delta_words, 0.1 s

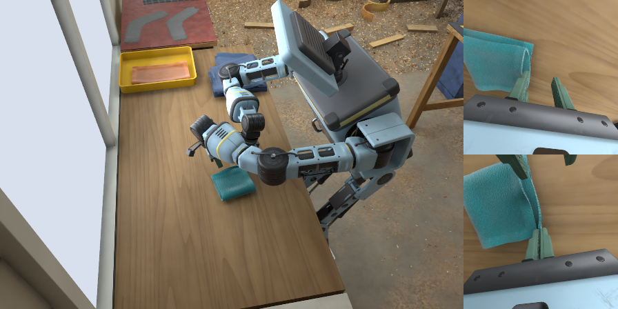R 43 1167 976, -17 97 -14, -33 8 94, 2. L -57 1138 970, 23 97 9, -34 -1 94, 44. Base. Camera 1198, 0 75 66, 100 0 0

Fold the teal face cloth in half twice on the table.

R away 1 close 2 L right 0 B500500500
